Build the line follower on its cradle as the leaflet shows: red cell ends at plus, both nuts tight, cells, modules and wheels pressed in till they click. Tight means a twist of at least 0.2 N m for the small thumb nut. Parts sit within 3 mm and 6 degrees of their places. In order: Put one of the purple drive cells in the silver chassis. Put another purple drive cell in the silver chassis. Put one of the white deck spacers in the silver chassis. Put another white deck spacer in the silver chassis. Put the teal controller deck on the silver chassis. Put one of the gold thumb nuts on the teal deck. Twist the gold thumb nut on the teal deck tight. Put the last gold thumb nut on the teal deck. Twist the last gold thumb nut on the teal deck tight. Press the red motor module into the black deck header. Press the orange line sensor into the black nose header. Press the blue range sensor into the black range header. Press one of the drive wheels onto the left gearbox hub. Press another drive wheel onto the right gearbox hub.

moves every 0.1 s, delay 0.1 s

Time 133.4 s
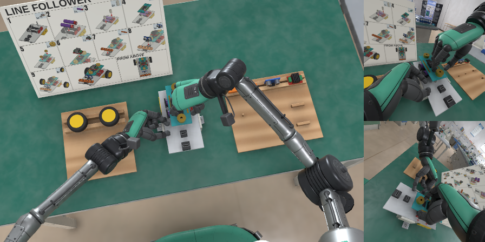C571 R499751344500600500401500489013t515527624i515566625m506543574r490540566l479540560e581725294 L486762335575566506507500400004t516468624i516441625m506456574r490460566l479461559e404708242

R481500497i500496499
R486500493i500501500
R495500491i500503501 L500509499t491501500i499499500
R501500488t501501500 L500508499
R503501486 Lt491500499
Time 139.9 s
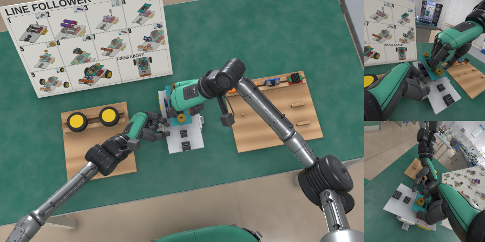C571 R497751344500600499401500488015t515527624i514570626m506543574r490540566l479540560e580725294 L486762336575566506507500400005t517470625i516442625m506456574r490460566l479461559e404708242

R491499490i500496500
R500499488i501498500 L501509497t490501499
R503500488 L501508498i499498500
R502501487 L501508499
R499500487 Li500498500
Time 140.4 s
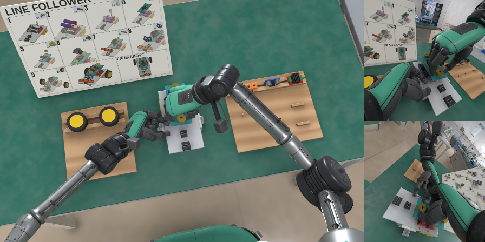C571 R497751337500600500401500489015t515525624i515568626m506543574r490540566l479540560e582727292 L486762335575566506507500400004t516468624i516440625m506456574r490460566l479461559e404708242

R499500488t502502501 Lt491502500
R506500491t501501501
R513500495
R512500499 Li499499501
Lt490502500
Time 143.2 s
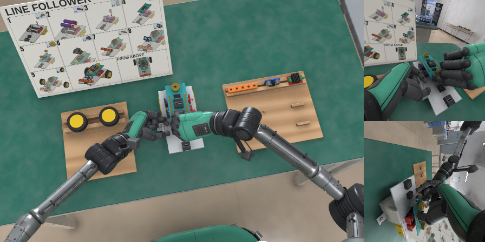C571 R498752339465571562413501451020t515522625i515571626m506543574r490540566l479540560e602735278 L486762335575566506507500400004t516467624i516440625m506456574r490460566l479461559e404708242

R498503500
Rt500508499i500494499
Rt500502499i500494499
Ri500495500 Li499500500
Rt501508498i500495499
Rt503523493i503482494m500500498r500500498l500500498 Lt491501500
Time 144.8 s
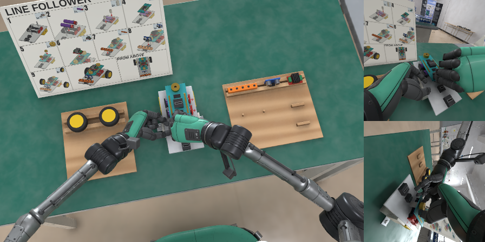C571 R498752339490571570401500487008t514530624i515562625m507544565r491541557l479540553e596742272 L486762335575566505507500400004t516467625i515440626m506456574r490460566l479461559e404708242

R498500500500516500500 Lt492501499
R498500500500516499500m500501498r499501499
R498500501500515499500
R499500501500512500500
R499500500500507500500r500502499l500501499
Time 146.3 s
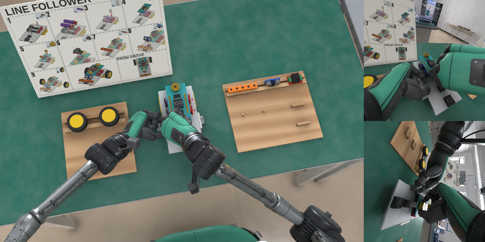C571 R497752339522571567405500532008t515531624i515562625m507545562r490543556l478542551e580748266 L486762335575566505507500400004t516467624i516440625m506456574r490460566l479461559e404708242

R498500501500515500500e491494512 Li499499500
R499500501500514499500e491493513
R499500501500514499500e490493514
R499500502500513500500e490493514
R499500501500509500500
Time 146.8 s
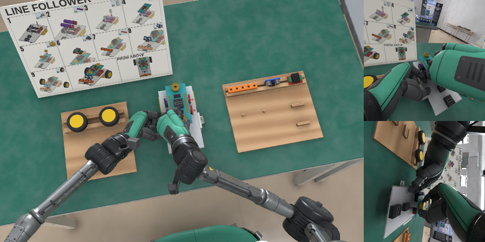C571 R497752339538571560416500554008t515531624i515563625m507545562r490543556l478542551e575745273 L486762335575566505507500400004t516467624i516440625m506456574r490460566l479461559e404708242

Rt504534485i506468484
Rt503527490i504475489m500501499 Li499499501
Rt503525491i504476490
Rt502529488i501473487 Lt492499500
Rt502534485i498471485m500500501
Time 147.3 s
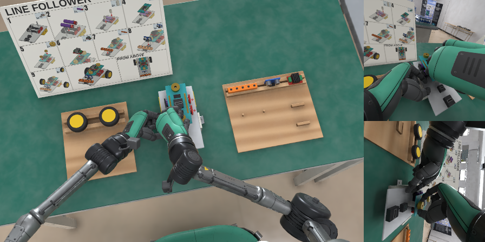C571 R497752339540570559417499556008t513531624i515563625m507546562r490543556l478542551e574745273 L486762335575566506507500400004t516467624i516440626m506456574r490460566l479461559e404708242

Rt503517495i503483494
R500499502t503499501i506497500m499500500
Rt503498500i505500500m500500499
Rt502498500i503500500
Rt501498500i502501500
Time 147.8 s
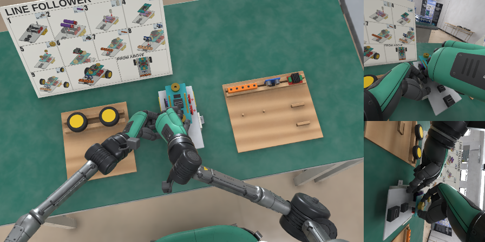C571 R497752339540570559417499556012t516527625i521564625m507546561r490543556l478542551e574745274 L486761335575566505507500400003t516466625i515440626m506456574r490460566l479461559e404708242

Rt500497500i501503500m500500501 L500508500
Rt500493500i500509501m500499505r500499502l500499501 Li499499499
Rt499495500i499511501m500499506r500498506l501498505 Lt492500499
R501503501499496500500i496513501m500500506r500498504l500498504
R502503500499490500500t499500500i496510500m500500506r500498506l501498505 Li500499500
R503503500500482500500i494508499m500499505r500499505l500499504 Li500500501
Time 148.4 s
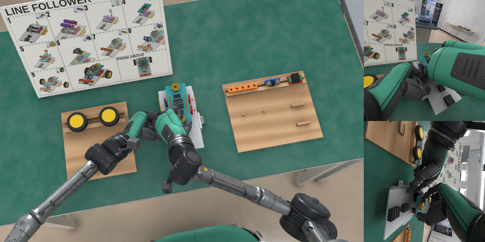C571 R497752339538571560415500553022t516522625i518574626m507545568r490541560l478540555e577745273 L486762335575566505507500400003t516466624i516439625m506456574r490460566l479461559e404708242

R503502500500475500500i495506499m500499504l501500504 Lt492501500
R503501500499469500500i497503500m500499503r500500502l500500502
R504500501499466500500i500497500r500500501
R504499501500465501500i501492500r500500501
R504499502500465501500i502492500
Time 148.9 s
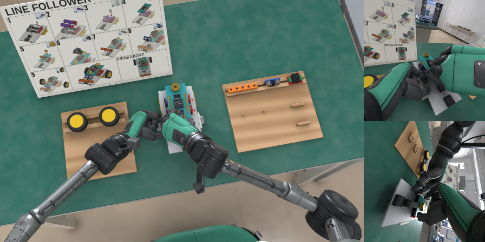C571 R497752338502570571400501502023t515522625i514577625m507543574r490540566l478539559e596739277 L486762335575566505507500400003t516467625i516440626m506456574r490460566l479461559e404708242

R504499502499467501500 Li500499499
R505500503499469501500
R504499504499474501500 Lt492501499
R503499504499481501500
R501499502499489501500
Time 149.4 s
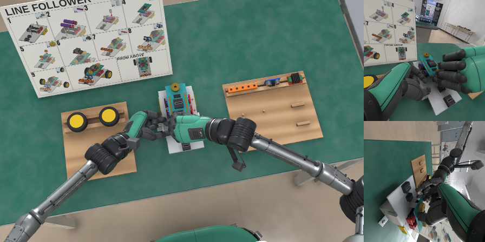C571 R498752338470570564410501457020t515522625i515572625m507543574r490540566l478539559e608726284 L486762335575566505507500400004t516467624i516440625m506456574r490460566l479461559e404708242

R500500501500494500500 Li500500501
hold
hold
hold
hold
R500502501499499500500t500505500i500496500 Li499499500
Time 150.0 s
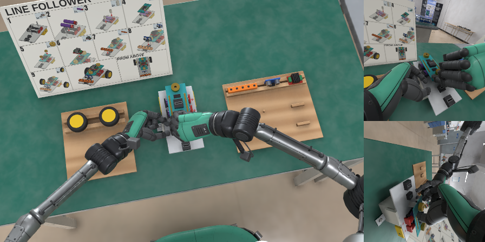C571 R498752338465570562413501451020t515522625i515572625m507543574r490540566l478539559e608725284 L486762335575566506507500400004t516467624i516440626m506456574r490460566l479461559e404708242

R500503501 Lt491501500
Rt500505500i500495500
Rt500505500i500495500
Rt500501500i500495500
Ri500495500 Lt491500500
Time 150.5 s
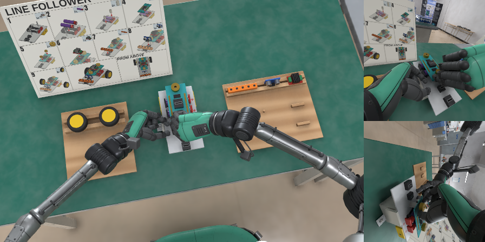C571 R498752338465571561414500450012t515527625i515565625m507543574r490540566l478539559e608725284 L486762335575566505507500400004t516467624i516440625m506456574r490460566l479461559e404708242

Rt500500499i500495500
R500501501500501500500i500495500
R500501501500505500500t502517496i502487496m500500499r500500499
R499501501500511500500t504531489i505475488m500500497r500500497l501501498 Lt491501499
R498501501500514500500t504535486i506470484
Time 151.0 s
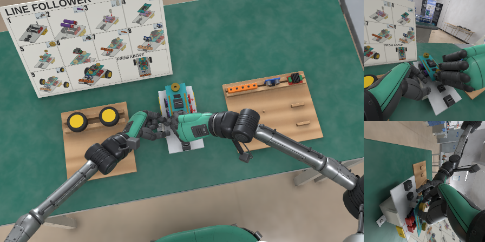C571 R498753339471571564409500458008t515529624i516560625m507543572r490540564l479540558e607726284 L486762335575566505507500400003t516466625i515440625m506456574r490460566l479461559e404708242

R498500501500515500500t505537483i507467482m500500497r500500497l501501497
R499500501500515500500t505539482i507467482m500500497r500500497
R499500501500515500500m500500497r500500497l500500498
R499500501500515500500m500500497r500500497l500500498
R499500501500515499500
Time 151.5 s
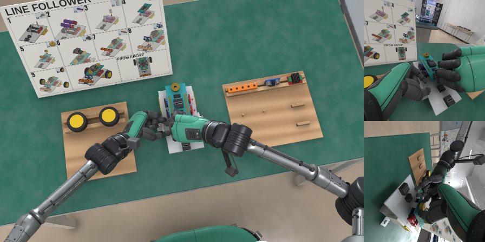C571 R497753339488571569401500483008t514529624i516560625m507544568r490540560l479540554e603732281 L486762335575566506507500400004t516467624i516440625m506456574r490460566l479461559e404708242

R499500501500515499500t506538482m500500497r500501497l500501498
R499500501501515500500
R499500501501515500500m500500497l500501498
R499500501500514500500r499501498l500501498
R499500501500510499500 Li499499500
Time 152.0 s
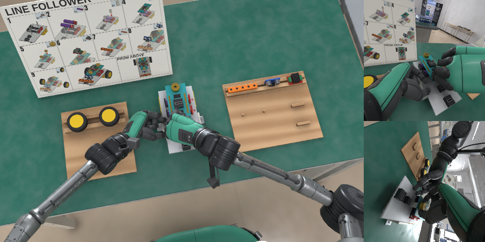C571 R497753339505571570400499508007t514530624i516561625m507544564r490542556l478542551e596738277 L486762335575566506507500400004t516467624i516440625m506456574r490460566l479461559e404708242

Rm500501498r500501499
hold
hold
R500500501500505500500
R499500501500511500500
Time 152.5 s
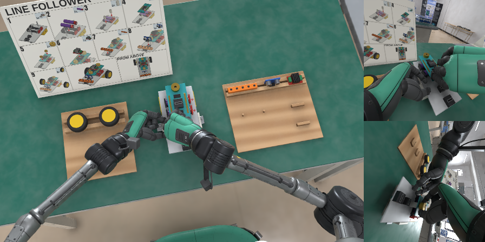C571 R497753339510571570401500515008t514530624i516561625m507545562r490542556l478542551e593740277 L486762335575566505507500400004t516467624i516440625m506456574r490460566l479461559e404708242

R499500501500514500500
R499500501500514500500
R499500501500514499500
R499500501500514499500
R499500501500514500500
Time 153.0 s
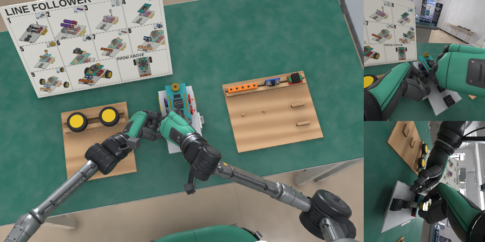C571 R497753339527571565408500538008t514530624i516561625m507545562r490542556l478542551e584743275 L486762335575566505507500400004t516467624i516440625m506456574r490460566l479461559e404708242

R499500501500514500500
R499500501500514499500
R499500501500513499500
R500500501500509500500 Li499498501
hold
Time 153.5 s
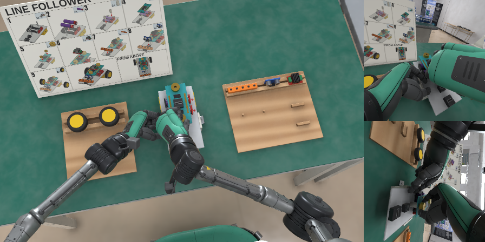C571 R497753339539571559417500555008t514530624i516561625m507545562r490542556l478542551e575744274 L486762335575566505507500400004t516467624i516440625m506456574r490460566l479461559e404708242

hold
Li499498500
Lt492500500
R500500501500500500500
Li499498500
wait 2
Rt504523492i504478491
Rt501504499i501496499
R500501500499500499500t500499500i500501500
Rt499499500i499501500
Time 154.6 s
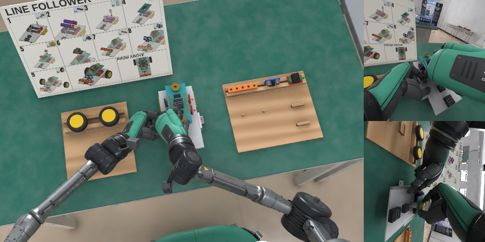C571 R497752339539571559417499556010t515529624i516562625m507545562r490542556l478542551e575744274 L486762335575566505507500400004t516466625i515439625m506456574r490460566l479461559e404708242

Rt500499500i500501500
Rt500498500i500502500 Lt491502499
Rt501493500i500508500m500499503r500499502l500499502
Rt501494500i500510500m500498507r500499504l501498503 Lt492502499i500500501
Rt500497500i499511500m499498507l501498506
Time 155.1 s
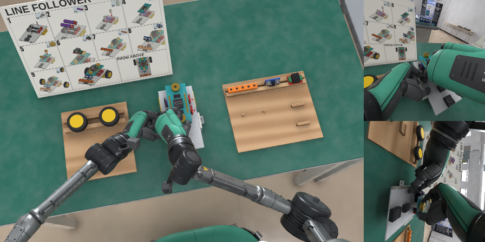C571 R497753339540571559417500556020t515522624i515570625m507543567r490541559l479540553e574744274 L486762335575566506507500400004t516467624i516440626m506456574r490460566l479461559e404708242

Ri499509500m499500506r500499506l500499504
Rm500501505 Lt492501500i499499500
R500500501i500502501m500501504r500500504l500500502
Rr500500502 Li499498500
Ri500500501r500500502l500500502 Lt492500500
Ri500499500
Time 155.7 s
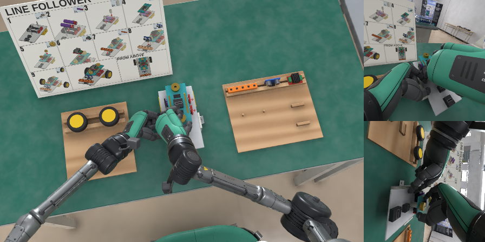C571 R497752339540571559417500556022t515522624i515575626m506543574r490540566l478540559e575744274 L486762335575566506507500400004t516467624i515440626m506456574r490460566l479461559e404708242

hold
R501501501500497500500i500498500l501499501
R502500501500491500500
R502500500500484500500i501497500 Li499499500
R503500500500476500500
R504500500499470501500i500498500
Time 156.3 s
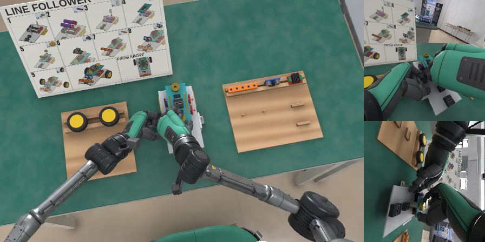C571 R497752339523570567405500532020t515522624i515572625m506543574r491540566l479539560e583743275 L486762335575566505507500400003t516466625i515439626m506456574r490460566l479461559e404708242

R504501500499467501500i500499500
R504501501499466501500 Lt492501499
R504500501500465500500
R505499502499466501500 Li499499499
R504499503499468501500 Lt492501500
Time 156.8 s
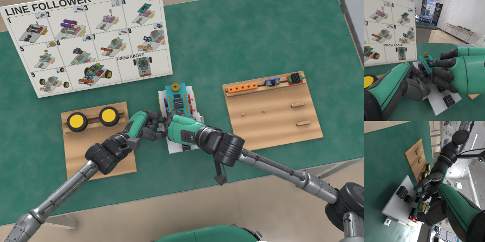C571 R498752338482571569403501474020t514522624i515571626m506543574r491540566l479539560e603732280 L487762335575566506507500400004t516467624i516439625m506456574r490460566l479461559e404708242

R503499504499473501500
R502499503500480501500 Li500500501
R501500502499487501500
R501500502499493500500
hold
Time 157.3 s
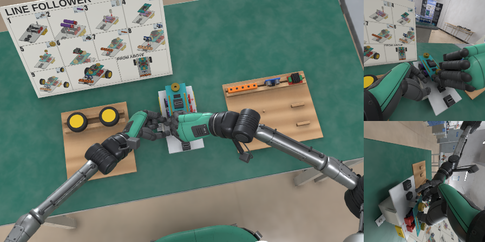C571 R498752339465571561413500450020t514522624i515571626m506543574r491540566l479539560e608725285 L486762335575566506507500400004t516467624i516440626m506456574r490460566l479461559e404708242

R500501501
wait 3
R500502501t501504500i500495500
R500503500500501500500t501505500 Li499500500
Ri500495500
Rt500504500i500494500
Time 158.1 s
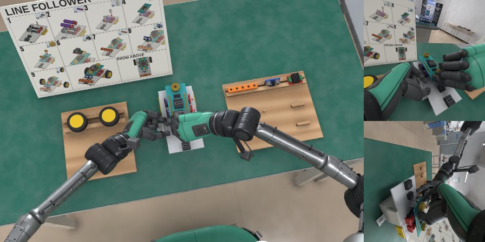C571 R498753338465571562413500451014t515526624i515567626m506543574r491540566l479539560e608725284 L486762335575566506507500400004t516467625i515440626m506456574r490460566l479461559e404708242

Rt500499500i500494500 Li500500499
Rt500499500i500494500
Rt500502499i500497499
R500501501500501500500t502517496i503484495m500500499r500500498l500501498
R500501501500506500500t503531489i505472487m500500497r500500497l500500497 Li500499501
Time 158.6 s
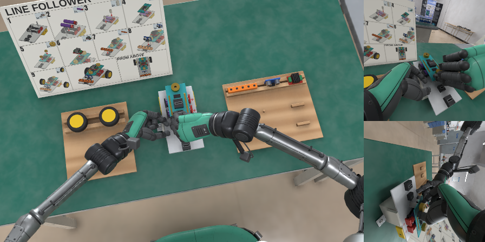C571 R498753338465571562413500451011t515527624i515562626m506543574r491540566l479539559e608725284 L486762335575566505507500400003t516467624i516440625m506456574r490460566l479461559e404708242

R499501501500511500500t504534487i507468484
R498502500499514500500t504535485i507465481m500500497r500500497l501500497
R498501500500515499500t504537483i507465480m500500497r500500497
R499501501500515499500i507466481m500500497l501501498
R499501501500515500500m500500497r499500497l500500498
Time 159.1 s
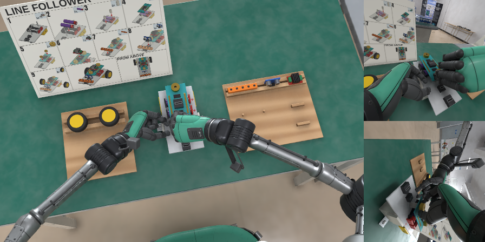C571 R497753338480571568404500472008t513528624i516560625m506544569r491540561l479540555e606729282 L486762335575566505507500400003t516467624i516440625m506456574r490460566l479461559e404708242

R499501501500515500500
R499501501500515499500t507538483i507467482m500500497r500501497l500500498
R500501501500516499500 Li499500500
R500500502500516499500m500500497r500501498l500501498
R500500502501516499500
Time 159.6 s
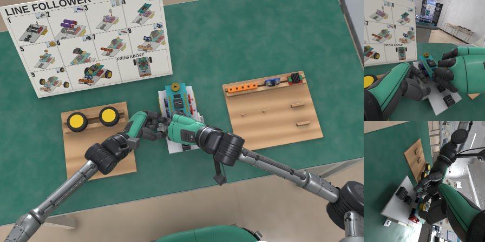C571 R497753338500571570400500500008t513528624i516560624m507544564r490541557l479540552e599736279 L486762335575566506507500400003t516467625i516440625m506456574r490460566l479461559e404708242

R500500502501515499500 Lt492501499
Rt508538483m500501498r499501499l500501499
R502500501500504500500
R502500501
Ri507467483r500502500
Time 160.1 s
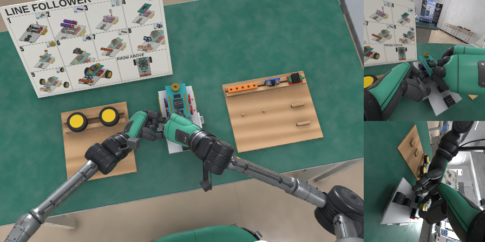C571 R497753339507571570401499511009t513529624i516560624m507545562r490542556l478541551e594739277 L486762335575566506507500400004t516468624i516441625m506456574r490460566l479461559e404708242

Li499499500
Rt504520493i503482493r500501500 Lt492499500i499498500
R501501501500500499500t500499500i500499500r500499500
Ri500501500
Rt500499500i500501500
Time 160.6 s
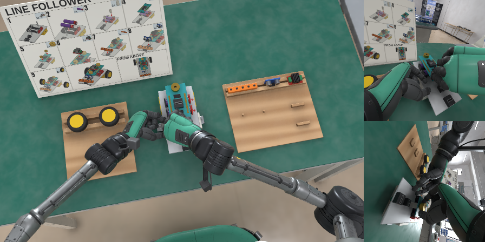C571 R497753338508571570401499511012t512527624i515562625m507545562r490542556l478541551e594739277 L486762335575566506507500400003t516466624i515439625m506456574r490460566l479461559e404708242

Rt500499500i500501500
R500501502t500497500i500501500
Rt501493500i500508500m500499504r500499502l501498502
Rt502495500i500510500r500498506l500498505
R501501501500496500500t502498500i500511500m500499508l500499504
R502500501500490500500i500508500m500499507l500500506
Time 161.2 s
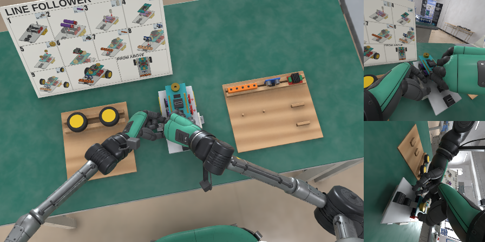C571 R497753338507570571400500510022t514521624i515572625m507544567r490540561l478539555e595739277 L486762335575566505507500400003t516466624i515439625m506456574r490460566l479461559e404708242

R503500501500482500500t501501500m500500506r500500502
R503500502499475500500i500501500m500500504r500500502 Lt491501499
R504500502499471500500i500496500r500500502 Li499500501
R504499502499470500500i500495500r500500502l501500501
R503499503500475501500r500500502
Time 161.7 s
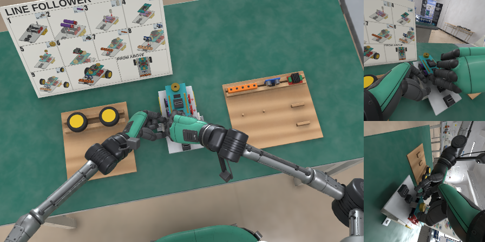C571 R498753338479571567405501469021t515522624i515574625m507543574r490540564l478539559e606728283 L486762335575566506507500400004t516467624i516441626m506456574r490460566l479461559e404708242

R502498503500482501500t500503500
R501499502499488501500t501515497i501488498m500500498r500500499l500500498 Lt492500500
Rt500499500i500499500m500501500r500500501l500499500 Li499498500
R500501501499497500500r500500501
R499501500500499500500t500493501l500500501
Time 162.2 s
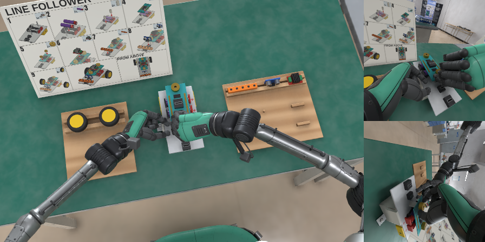C571 R498752338465571562413500451017t515524624i515569625m507544574r490540566l479539559e609723285 L486761335575566506507500400003t516467625i515440626m506456574r490460566l479461559e404708242

Rt500498501 Li499498500
hold
Rt500501500
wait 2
Rt500506500i500497501
R500502501 Lt492501499
Rt500505500i500495500
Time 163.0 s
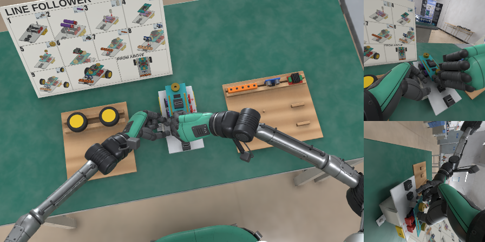C571 R498752338465570562413500451016t515525625i515570626m507544574r490540566l478539560e609724285 L486762335575566505507500400003t516466625i515440626m506456574r490460566l479461559e404708242

Rt500500499i500493500
Ri500493500 Li499498500
Ri500493500
Rt500499500
R500501502500501500500t501512498i502487496m500499499r500500499l501500499
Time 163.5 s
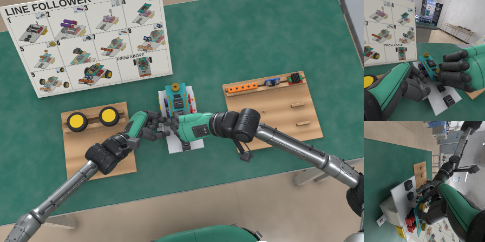C571 R498753338465570562413500451013t515525624i515562626m507544574r490540566l478539560e609724285 L487762335575566506507500400004t516467624i516440625m506456574r490460566l479461559e404708242

R500501502500506500500t503525492i505476489m500500497r500500497l501500497
R499501501500511500500t504536485i507466481
R500504500499514499500t503537483i504464479m500500497r500500497l501500497
R501506499499515498500t503538483i500466481m500500497r500500497
R500502501500516499500t508538483i505467482m500500497r500500497l500500498 Lt492500500
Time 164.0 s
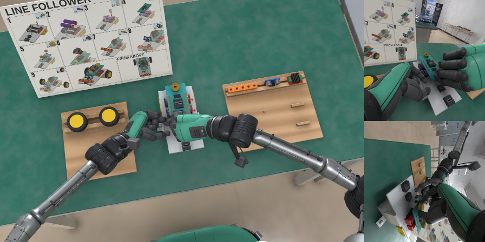C571 R497752338476571566406499466009t511528624i516559625m507544570r490540562l479539556e607727283 L487762335575566506507500400004t516467624i515439625m506456574r490460566l479461559e404708242

R499501502500516499500m500500497r500500497l500500498
R499501502500515499500
R499501502500515499500t510538483m500500497r500501497l500501498
R500501502500516500500t510534485i506469484m500500497l500501498 Lt492501500
R500501502500516500500t510537483i507466482m500500497
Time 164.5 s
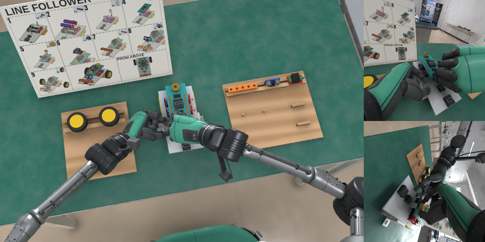C571 R497752338492571570401500489009t512528624i516560625m507544566r490540558l479540553e601733280 L486762335575566505507500400003t516466624i515439625m506456574r490460566l479461559e404708242

R500501502500516499500m500501497r500501499l500501499 Li499499500
R500501502500515499500
R500501502501510500500
Rr499501499l500501499 L500508500i500500501
hold
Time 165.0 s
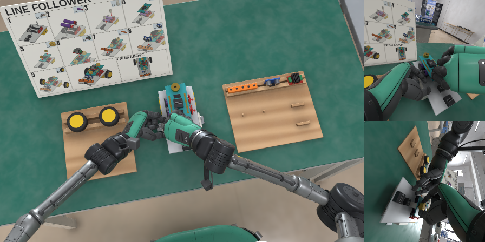C571 R497752339507571571401499511009t513529624i516560625m507545563r490542557l478541551e595738278 L486762335575566505507500400003t516466625i515439625m506456574r490460566l479461559e404708242

Lt492502500
hold
R501501501500503499500 Li499499500
R501501502500507499500
R500501502499511499500t510536483i507465481r500501499
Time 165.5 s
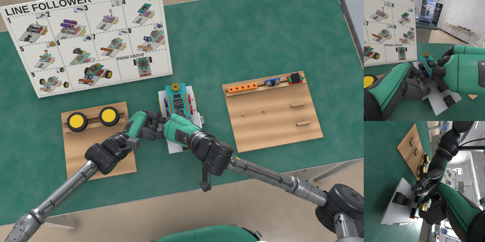C571 R497752339510570570401500515009t513529624i516560625m507545563r490542556l478542551e594739278 L486762335575566506507500400003t516467625i516440626m506456574r490460566l479461559e404708242

R500501502499512499500
R500501502500512499500 Li499499499
R501502501500512500500
R501502501500513500500 Lt492502499
R501502502500513499500t511536483i507465481 Li499499500
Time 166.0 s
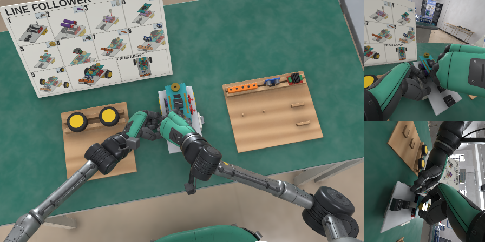C571 R497752339525571566407499536009t513529624i516561626m507545563r490543556l478542551e586742277 L486762335575566505507500400004t517467624i516440625m506456574r490460566l479461559e404708242

R501501501500510499500
R501501501500506499500
Li499498501
Lt491501500
hold
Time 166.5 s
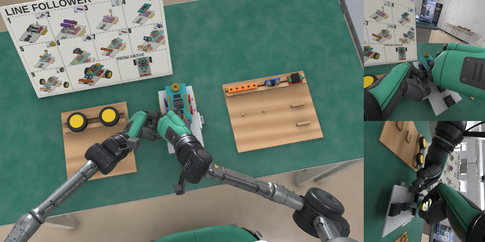C571 R497752339530571564410500543010t513529624i516562626m507545562r490543556l478542551e582742276 L486762335575566506507500400003t516467624i516440625m506456574r490460566l479461559e404708242

Rt509528489i505473487 Lt491500500
Rt503510498i501490497
R501501501t500499500i500501500
hold
Rt501498500i500501500 Li499498501
Rt501498500i500501500
Rt501495500i500505500m500500502r500499501l500499501
Rt501495500i500508499m500499506r500499502
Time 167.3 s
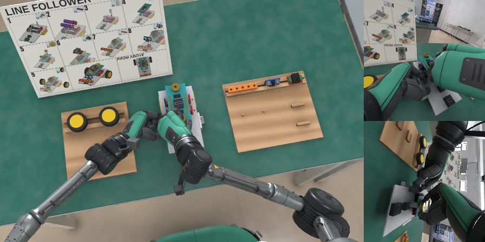C571 R497752339531570564410500543017t513524624i516567626m507545564r490542556l478541551e582742276 L486762335575566506507500400003t516467625i516440626m506456574r490460566l479461559e404708242

R500501501500499500500i499509499r500500505l501498505 Li499497500
R501501501500492500500t501499500i499505499m499500506r500499504l501499504
R502501500499484500500i500501500m499500506r500499507l501499506
R504501500499476500500i500500501
R504501500499469500500i500499501m500500502r500499504l500499503
